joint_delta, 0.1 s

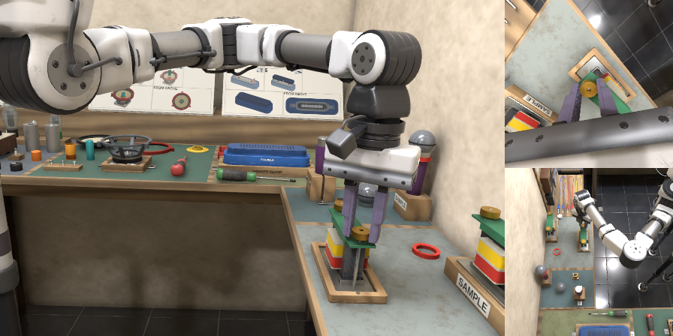R joints -41 97 89 121 84 87 57, 629 -142 99, 0 0 -100, -67 74 0, 24. Torso joints 634. Base. Camera 316 -563 329, 32 90 -29, 94 -32 5

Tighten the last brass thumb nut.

R501490494501505509797476 B500500500
